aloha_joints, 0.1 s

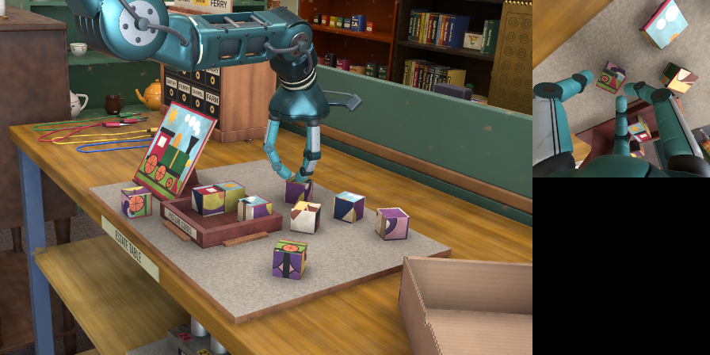R joints -26 28 64 18 -56 151, 530 252 72, 0 -1 -100, -64 -77 1, 38, tips 0 -54 153, 12 7 152, -12 7 152. Torso joints 771. Base. Camera 241 -718 406, 23 92 -33, 97 -22 4
[-0.458, 0.481, 1.120, 0.316, -0.977, 2.628, 0.26, 0.000, -0.054, 0.153, 0.012, 0.007, 0.152, -0.012, 0.007, 0.152, 0.771, 0.000, 0.000, 0.000]

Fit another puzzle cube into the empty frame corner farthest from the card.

[-0.456, 0.482, 1.112, 0.323, -0.972, 2.623, 0.26, 0.000, -0.054, 0.153, 0.012, 0.007, 0.152, -0.013, 0.007, 0.152, 0.771, 0.000, 0.000, 0.000]
